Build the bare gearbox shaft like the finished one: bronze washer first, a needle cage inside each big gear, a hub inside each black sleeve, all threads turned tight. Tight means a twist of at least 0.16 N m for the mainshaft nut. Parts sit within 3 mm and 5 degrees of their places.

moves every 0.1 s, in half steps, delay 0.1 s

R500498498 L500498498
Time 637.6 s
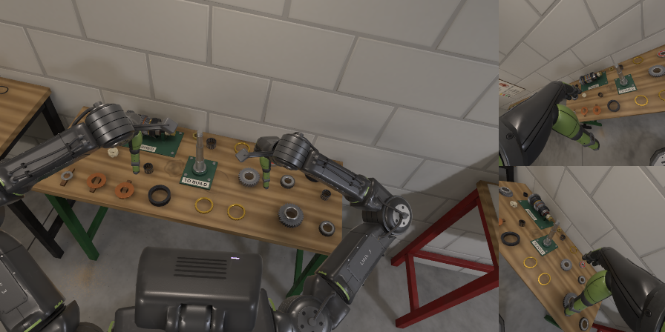C553 R528690393500600499483501599096t515488623i521606624m504606625r487607622l472604602e600672351 L448666383501600500517500402096t515512623i521394624m504394625r487393622l472396602e390647324

Rm500498500
Ri498500500m500481499r500489501l500498501
Ri496500500m500456485r500458494l502476507 L498498496
Ri495500500m502446462r502437467l506446496
Rm502461457r503451448l507440468
Ri498500500m502484471l505464455
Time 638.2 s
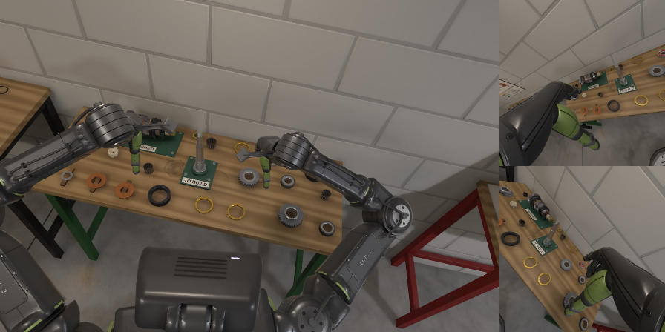C553 R528690393500600499483501599075t515488623i517605624m505552598r489548601l476560605e600672351 L448666383501600500517500402096t515512623i521394624m504394625r487393622l472396602e390647324

Rl501490466
Rm500499494l500501485
Rm500500495r500500498l501500496
Rr500501496l500501497 Lm500502500
Rr500501496l500500499 Li498500500m500519499r500511501l500502501
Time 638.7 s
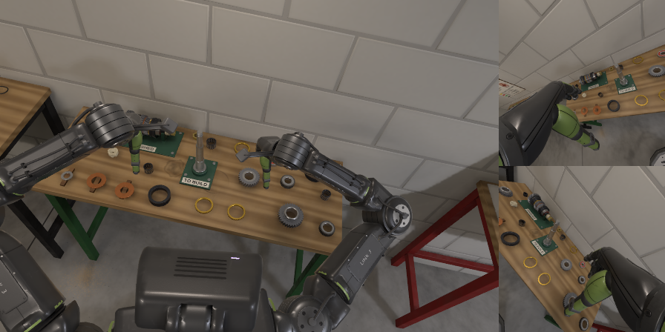C553 R528690393500600499483501599072t515488623i515606624m506544575r490539569l479538561e600672351 L448666383501600500517500402096t515512623i521394624m504394625r487393622l472396602e390647323

Rl500501499 Li496500500m500544485r500542494l502524507
Li495500500m501554462r502563467l506554496
Lm502539457r503549448l507560468
Li498500500m502516471r502521458l505536455
Ll501510466
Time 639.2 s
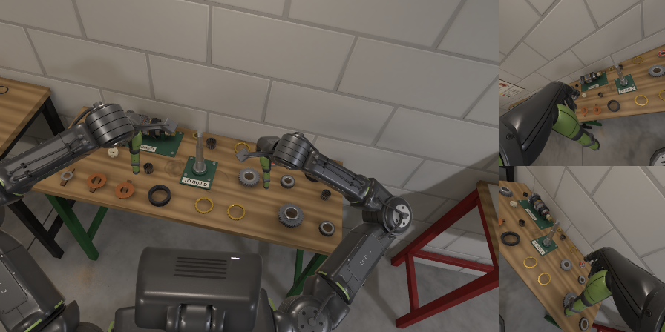C553 R528690393500600499483501599072t515488623i515606624m506544574r490540566l479539560e600672351 L448666383501600500517500402073t515512623i516396624m505453590r489458589l477452596e390647323

Lm500501494l500499485
Rt500501500i500499500 Lt500499500i500501500m500500495r500499495
R498498498500498502500t500512502i500489502 L496502496500502498500t500488501i500511501r500499496l500499497
R498498498498496506500t500520504i500481504m500500499r500500499l500500499 L488510494500504494500t500480504i500519504m500500497r500500497l501500498
R498500498496492512500t500507501i500493501m501500500r499500500l500499500 L478522492502508486500t500493501i500507501m500500499r500500499
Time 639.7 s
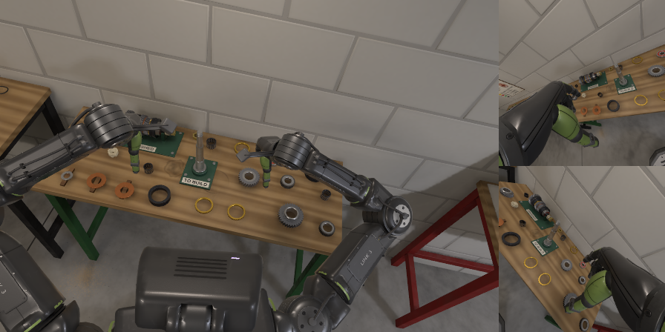C553 R528690393499600499482501598060t515495625i515598625m506544574r490540566l479539560e600672351 L447667383502600500516500401060t515505624i515403625m506456574r490460566l478461560e390647323

R496502500494488518500t500510501i500489501m500500499r500500499l500500499 L466532489502512480500t500485501i500516501m500500499r500500499l500500499
R494504500493484524500t501530498i502470498m500500497r500500498l500500498 L458540487499516476500t501467497i502533496m500500497r500500497l500500498
R494506500493482526500t500502500i500497500m499500500r500501500l501500500 L454546485499518472500t500496500i500504500m500500501r500499500l500499500
R496506500493482528500t501518497i501484497m500500499r500501499l500500499 L454548485501518470500t500517499i499481499r500500501l500500501
R496506502493482528500t500481498i499520498m500500502r500500501l500500501 L454550485501518470500
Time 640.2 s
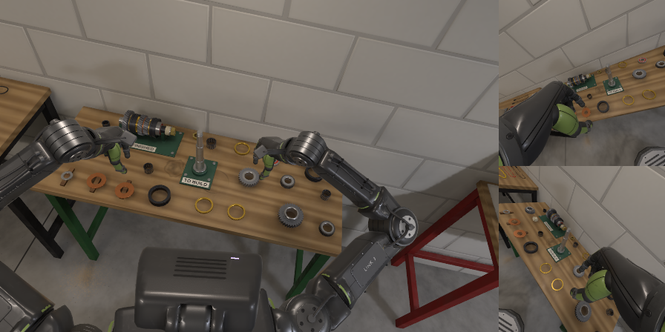C553 R526691393481598491469502595029t515516626i516577627m506544573r490540565l479539559e605678347 L438677380522598499503498400027t515482626i516424627m506457573r490460565l479461558e376661315

R496506502493482528500t500483499i499519499r500500501l500500501 L456548487499518472500r500500501
R496506502491482526500t499481499 L456548487499518472500t500504499
R498506502493484524500 L460544489501516474500
R498504502494486522500 L464538489502512478500
R500502500496488518500 L474528491500510484500
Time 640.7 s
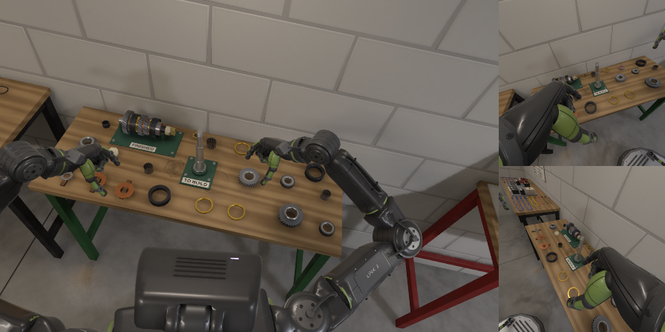C553 R524693394460590480454500589054t515500624i515594626m506544574r490540566l479539559e610684342 L428690377545589495487501401054t515501625i515406626m506457574r490460566l478461559e364678300

R500502500496492512500 L482518494500508488500
L492508496
L498502496
hold
L500498498
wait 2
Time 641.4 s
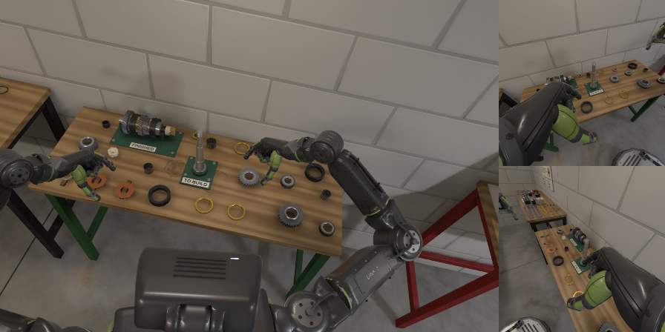C553 R524693394455586475450499587054t515500624i515594626m506544574r490540566l479539559e611686341 L425694376551586493483502401055t515501625i515406626m506457574r490460566l478461559e362682294

hold
R500498496 L502496496
hold
R500496496
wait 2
R500500498 L500500498
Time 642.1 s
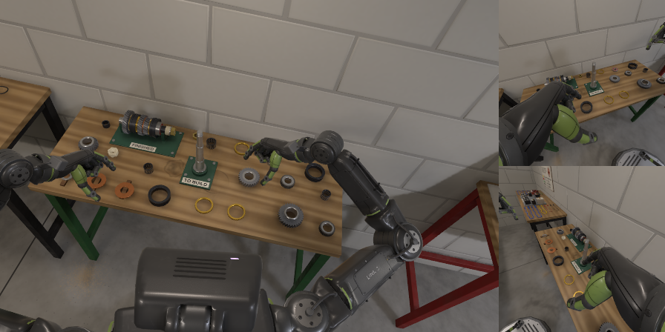C553 R524693394455586476450499587054t515500624i515594626m506544574r490540566l479539559e611686341 L425693376551586493483502401055t515501625i515406626m506457574r490460566l478461559e362682294

R500510498e502508498 L500510498e500506498
R502528498e502526498 L500526498e500522498
R502542498e500542498 L502542496e500540500
R500546498e500544500 L502546496e500544500
R500542498e500540498 L500542498e500540500
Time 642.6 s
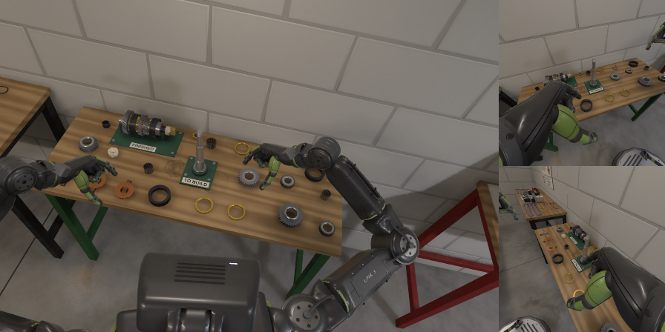C553 R524700394455586475450499587054t515500624i515594626m506544574r490540566l479539559e611691341 L425700376551586493483501401055t515501625i515406626m506457574r490460566l478461559e362686294

R500532498e500536500 L500532500e500536502
R500516498e498526502 L500516498e502526504
hold
hold
hold
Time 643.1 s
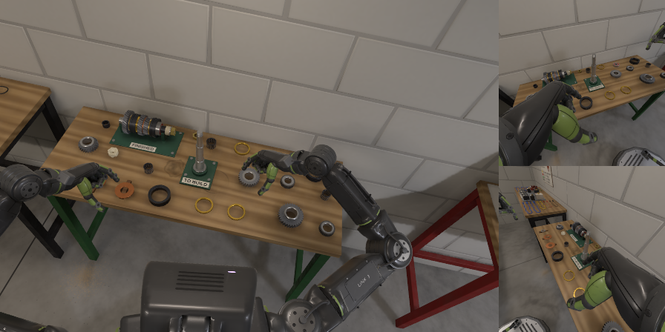C553 R524706394455586476450499587054t515500624i515594626m506544574r490540566l479539559e611699341 L425706376551586493483501401055t515501625i515406626m506457574r490460566l478461559e362694294

hold
hold
B504503496
B513508488
B524514478
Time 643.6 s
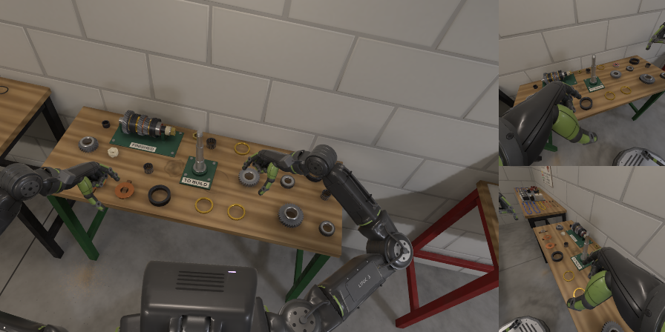C553 R524706394455586476451498587054t515500624i515594626m506544574r490540566l479539559e611699341 L425706377551586492482502402055t515501625i515406626m506457574r490460566l478461559e362694295

R494502506 B534520469
B543526461
B550529455
B555531451
B557532448
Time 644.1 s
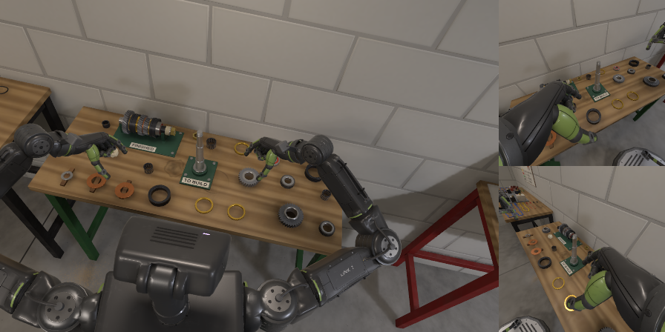C553 R524706409452586482463499593054t515500624i515594626m506544574r490540566l479539559e604699343 L424706405549586486469502405055t515501625i515406626m506457574r490460566l478461559e352694328

B556532449
B553531451
B549528456
B542524461
L502496495500500500500 B533519469
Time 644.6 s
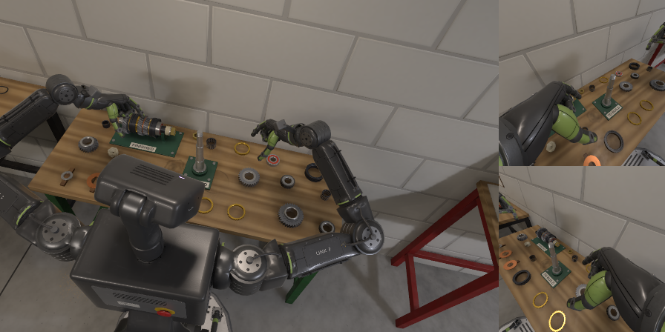C553 R528706428450586491480499598054t515500624i515594626m506544574r490540566l479539559e595699349 L428706443546586477453501412055t515501625i515406626m506457574r490460566l478461559e344694380

B523514478
B513508489
hold
hold
hold
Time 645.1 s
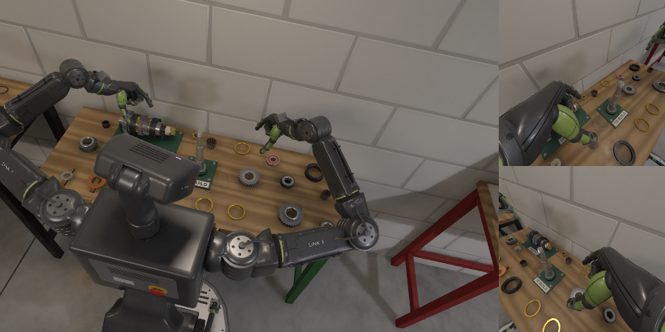C553 R530706433449586494486499599054t515500624i515594626m506544574r490540566l479539559e592699351 L431706453545586474448501415055t515501625i515406626m506457574r490460566l478461559e343694400

hold
hold
hold
hold
hold
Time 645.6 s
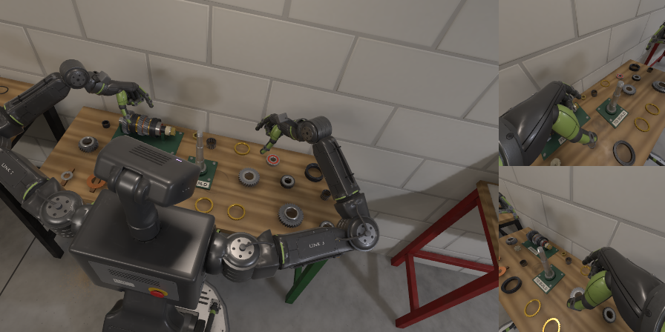C553 R530706433449586494486499599054t515500624i515594626m506544574r490540566l479539559e592699351 L432706453545586474448501415055t515501625i515406626m506457574r490460566l478461559e343694400

hold
hold
E506508
E523526
E540546
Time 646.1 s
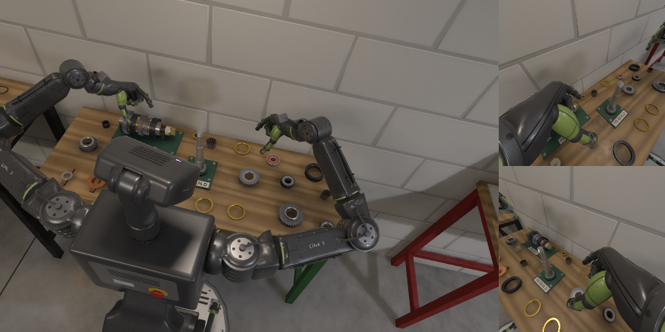C553 R530706433449586494486499599054t515500624i515594626m506544574r490540566l479539559e592699351 L432706453545586474448501415055t515501625i515406626m506457574r490460566l478461559e343694400

E546553
E534540
hold
hold
hold
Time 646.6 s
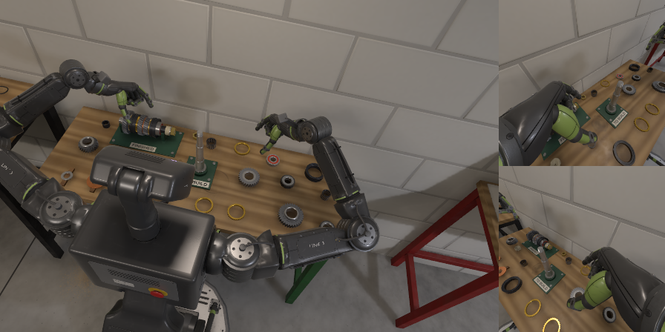C553 R530706433449586494486499599054t515500624i515594626m506544574r490540566l479539559e592699351 L432706453545586474448501415055t515501625i515406626m506457574r490460566l478461559e343694400

hold
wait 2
L488510492t500495500i500504500
L477526486
L459544478t500496500i500504500
L443558471500502500500t499496500i500504500
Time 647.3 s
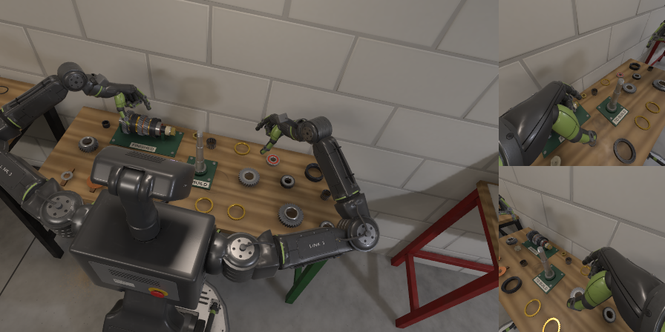C553 R530706433449586494486499599054t515500624i515594626m506544574r490540566l479539559e592699351 L429709452545586474448501415049t515497625i515409626m506457574r490460566l478461559e341695397

L436570466t499496500i500504500
L433574465500502500500t500500499i501500500
L431576465t501486500i501513500m500500499r500500499l501500499
L431576465500502500500t500498500i500502500m500500501r500499500l501500500
L431574465t501485499i501514499m500500499r500500499l500500499
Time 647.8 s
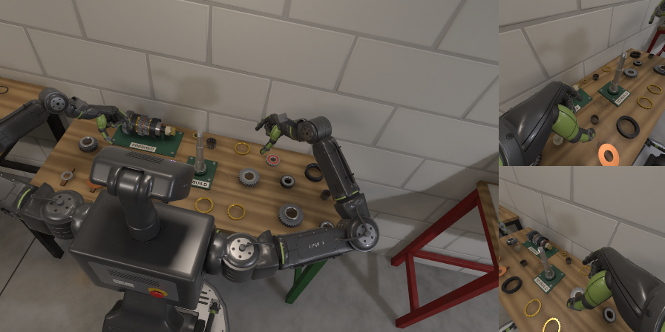C553 R530706433449586494486499599054t515500624i515594626m506544574r490540566l479539559e592699351 L415725445544586474447502415044t515494624i515413626m506457574r490460566l478461559e332699378

L431574465500502500500t500505500i500495500m500500501r500500501l500500501
L431576465
L434576467500502500500i499492500
L440574470e495502464
L450572476
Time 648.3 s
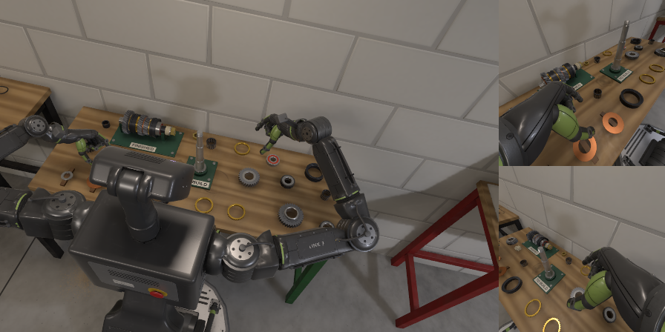C553 R530706433449586494486499599054t515500624i515594626m506544574r490540566l479539559e592699351 L396746436544586474446502416038t515490625i516416626m506457575r490460566l479461560e329698361

L468566482500502502500
L481562490
L493548495
L498534498500500500500
L500516498
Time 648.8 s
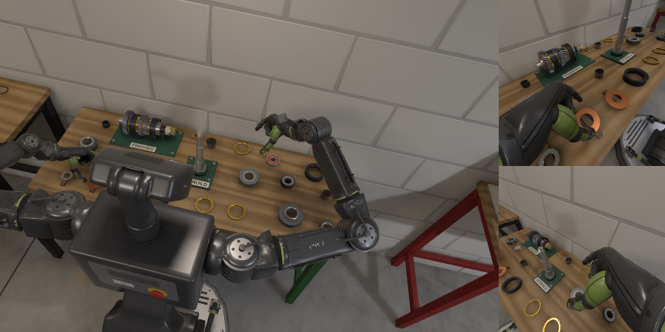C553 R530706433449586494486499599054t515500624i515594626m506544574r490540566l479539559e592699351 L386766431544586473445502416041t515492625i515415626m506457575r490460567l479461560e329698360

hold
hold
L502498500
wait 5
L502496502
hold
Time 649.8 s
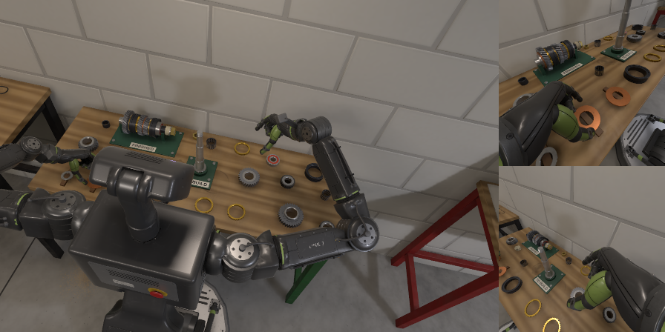C553 R530706433449586494486499599054t515500624i515594626m506544574r490540566l479539559e592699351 L386768431544586473445502416041t515492625i515415626m506457575r490460567l479461560e329699361

L500498500
hold
hold
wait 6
L503510495
L505520493
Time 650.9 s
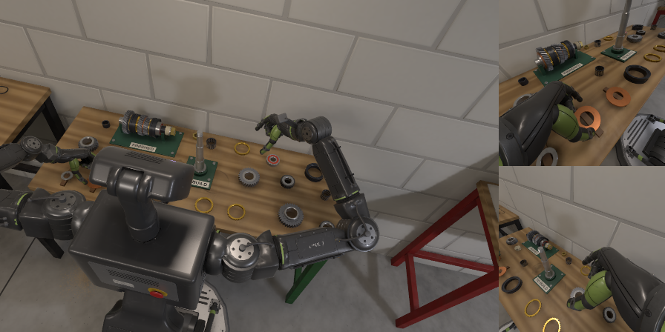C553 R530706433449586494486499599054t515500624i515594626m506544574r490540566l479539559e592699351 L386768431544586473445502416041t515492625i515415626m506457575r490460567l479461560e329699361

L505522495
L502520498
L502512498
hold
hold
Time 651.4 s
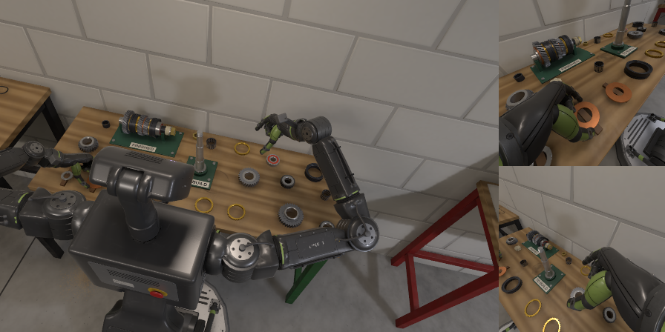C553 R530706433449586494486499599054t515500624i515594626m506544574r490540566l479539559e592699351 L387773430544586473445502416041t515492625i515415626m506457575r490460567l479461560e329699362

Lt500495500i500504500
hold
Li500504500
Lt500496500i500505500
Li500505500
Lt500497500i500505500
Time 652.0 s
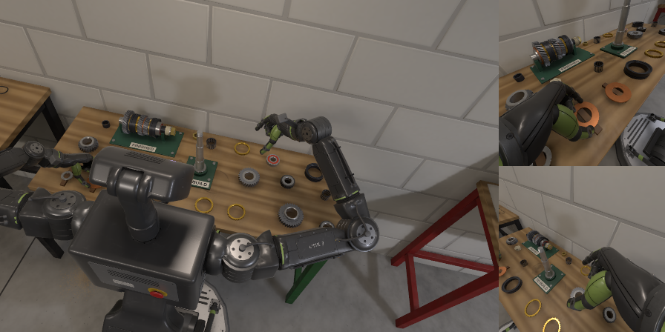C553 R530706433449586494486499599054t515500624i515594626m506544574r490540566l479539559e592699351 L387773430544586473445502416034t515488625i515420626m506457575r490460567l479461560e329699362

Lt499496500i500501500
Lt499496500i500499500
Li500505499m500500499r500500499
Lt500491498i501512498m500500497r500500497l500500498
Lt500485498i502519497l501500497
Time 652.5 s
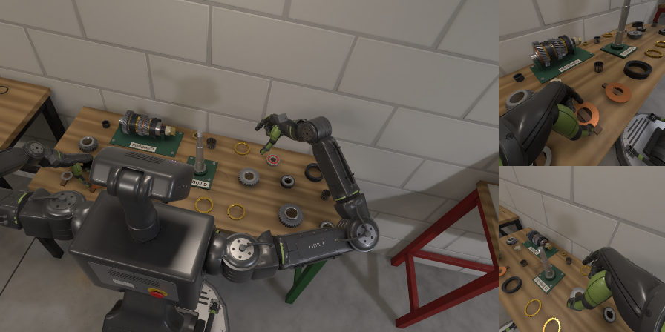C553 R530706433449586494486499599054t515500624i515594626m506544574r490540566l479539559e592699351 L387773430544586473445502416031t516485625i515422625m506457574r490460566l479461560e329699362

Lt500483497i502519496m500500497r500500497
Lm500500497r500500497l501499497
Lm500500497r500500497
Lm500500497r500500497l500500498
Li502519497m500500497r500500497l500500498
hold
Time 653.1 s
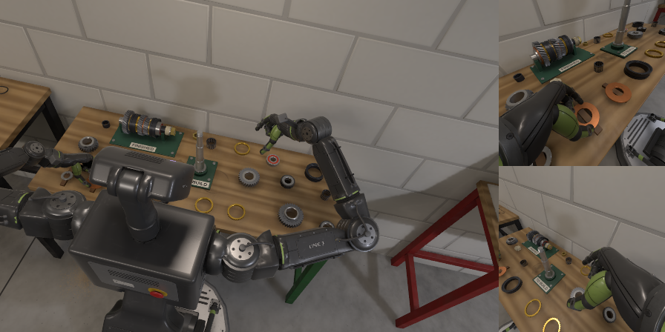C553 R530706433449586494486499599054t515500624i515594626m506544574r490540566l479539559e592699351 L387773430544586473445502416031t516486625i515423625m506456568r490460560l479460555e329699362

Lm500500497r500499497l500499498
hold
Lm500500497l500499498
Lm500499498r499499499
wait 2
L500482500r500498499l500499499
L502462500
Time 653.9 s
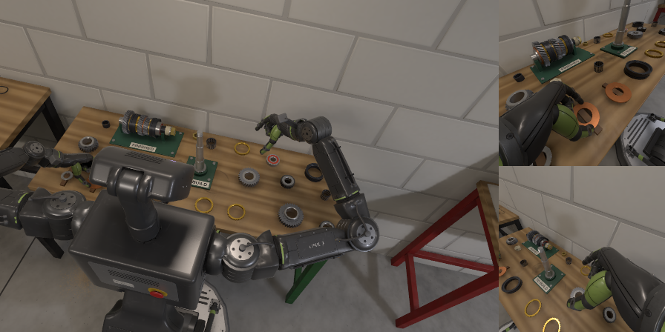C553 R530706433449586494486499599054t515500624i515594626m506544574r490540566l479539559e592699351 L387773430544586473445501416032t515486625i516423626m506455563r490458557l478459551e329699362

L513436503
L526418505
L549414510
L568422514
L581430518500502500500
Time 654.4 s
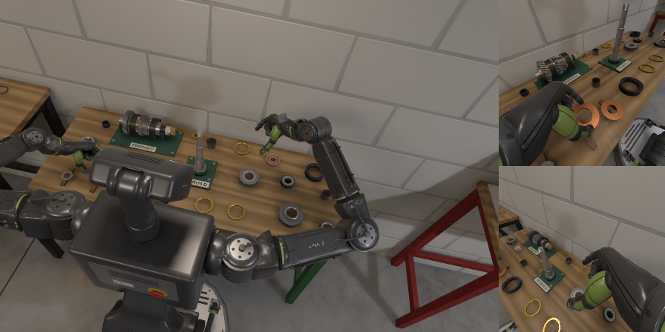C553 R530706433449586494486499599054t515500624i515594626m506544574r490540566l479539559e592699352 L394755432544586473445502416032t515486624i516423626m506455563r490457556l478458550e329698359

L586434519
L588436518
L588436518
L587436516500502498500
L585436517
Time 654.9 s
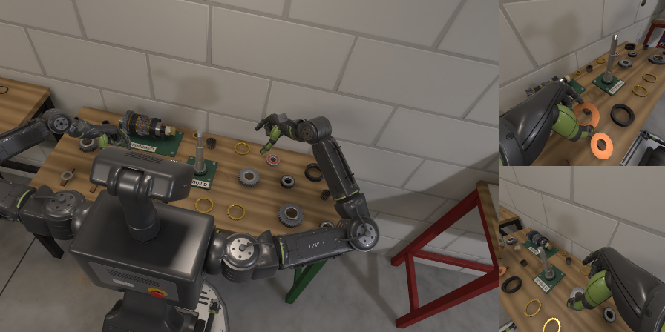C553 R530706433449586494486499599054t515500624i515594626m506544574r490540566l479539559e592699352 L417738437543586472444501417032t515486624i516423626m506455563r490457556l478458550e331700374

L587436516
L588436518
L587438516500500500500
L585438517
L585436517e559460576
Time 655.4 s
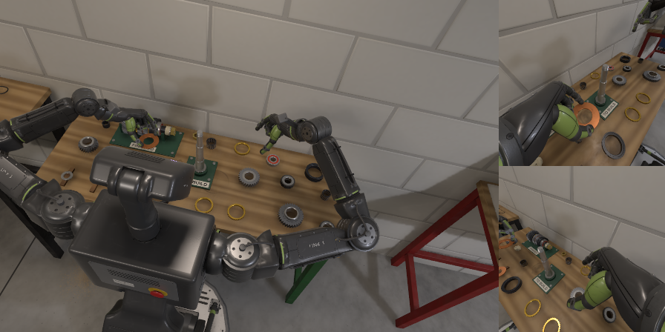C553 R530706433449586494486499599054t515500624i515594626m506544574r490540566l479539559e592699352 L438723442543586471443501418032t515486624i516423626m506455563r490457556l478458550e341700396

L587438516502502500500
L589442516502502500500
L592450518
L594464519
L594480517
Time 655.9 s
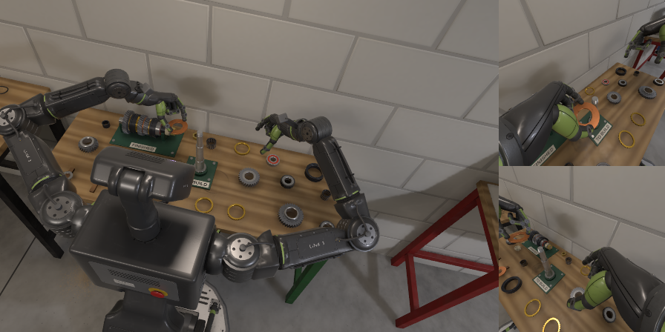C553 R530706433449586494486499599054t515500624i515594626m506544574r490540566l479539559e592699352 L462708447542586471442501419032t515486624i516423626m506455563r490457556l478458550e359691416

L576504513
L553522509
L527530504e521508512
L508528500500502498500e507508505
L498516498
